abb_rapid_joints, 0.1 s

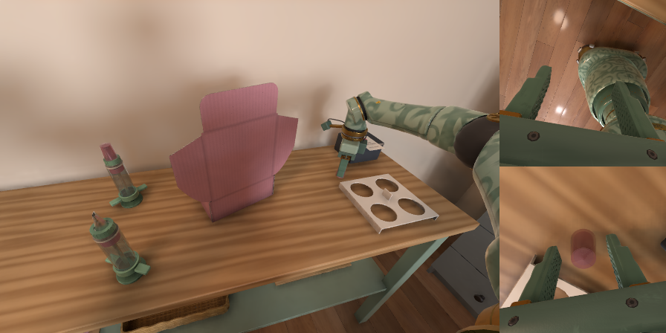R joints 106 66 -106 60 -111 95 -70, 529 -580 31, -1 0 -100, 56 -83 0, 50. L joints 128 64 -95 136 148 -116 -73, 362 244 181, 0 1 -100, -8 -100 -1, 66. Torso joints 234. Base. Head -29 37. Camera 189 -42 461, 70 -38 -61, -48 -88 0
T_ROB_R: MoveAbsJ [105.6,65.8,-106.4,59.7,-110.9,95.0,-70.0], vmax, fine, tool0;
T_ROB_R: g_MoveTo 50.0;
T_ROB_L: MoveAbsJ [128.0,63.5,-95.4,136.0,148.5,-115.8,-73.4], vmax, fine, tool0;
T_ROB_L: g_MoveTo 66.1;
Set_torso [233.9];
Set_base [0.0,0.0,0.0];
Set_head [-28.5,37.2];

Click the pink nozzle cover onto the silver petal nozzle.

T_ROB_R: MoveAbsJ [103.4,65.7,-105.8,59.3,-109.9,92.6,-69.3], vmax, fine, tool0;
Set_base [0.0,-0.1,0.0];
Set_head [-28.4,37.2];
